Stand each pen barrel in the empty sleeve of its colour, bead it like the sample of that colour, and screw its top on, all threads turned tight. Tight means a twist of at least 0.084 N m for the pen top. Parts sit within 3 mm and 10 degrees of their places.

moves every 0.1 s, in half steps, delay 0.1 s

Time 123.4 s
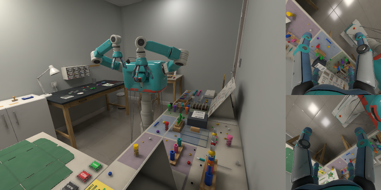C518 R448526534499600500588500453126t500427623i572500623m500572623r428500623e392505566 L497539472501600500412501548126t500573623i573500623m500427623r427500623e562511483

B470478472
R502498500 B477479472
B483479472
B490479472
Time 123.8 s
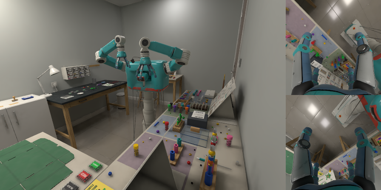C518 R454525545499600500588500452126t500427623i572500623m500572623r428500623e398505578 L503539483501600500412501548126t500573623i573500623m500427623r427500623e568511494

hold
hold
L502500498
hold
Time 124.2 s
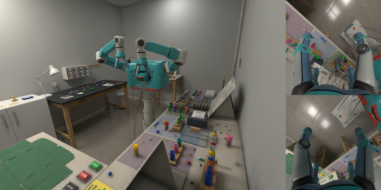C518 R450526548500600500585500448126t500427623i572500623m500572623r428500623e398505585 L496540483501600500415501552126t500573623i573500623m500427623r427500623e564511493

hold
hold
hold
hold
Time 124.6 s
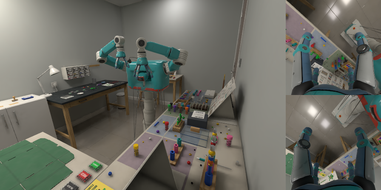C518 R451526548500600500585500448126t500427623i572500623m500572623r428500623e398505585 L497540484501600500415501552126t500573623i573500623m500427623r427500623e564511493

L503496503
hold
L500500500t500493500i493500500m500507500r507500500 B500500500
L502504500498498502500t500488500i488500500m500512500r512500500
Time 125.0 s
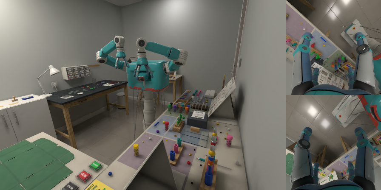C518 R451526548500600500585500448126t500427623i572500623m500572623r428500623e398505585 L497540484501600500415501552126t500572623i572500623m500428623r428500623e564511493

L504506501499496504500t500489500i489500500m500511500r511500500e517494503
L508510498499494504500t500491500i489500500m500511500r511500500e523492503
L510514498499494506500t500494500i489500500m500511500r511500500e525500501
L509520496498492509500t500495500i489500500m500511500r511500500e529508500
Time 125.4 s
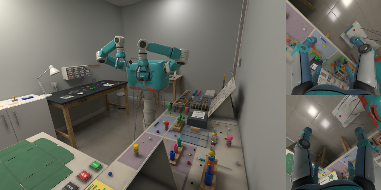C518 R451526548499600500585500448126t500427623i572500623m500572623r428500623e398504585 L498542483498600499413499550102t500558624i558500624m500442624r442500624e567510494

L511526496496490511500t500495500i489500500m500511500r511500500
L513530495496488511500t500494500i489500500m500511500r511500500
L515532493497486513500t500492500i489500500m500511500r511500500
L515536493495486513500t500492500i488500500m500512500r512500500
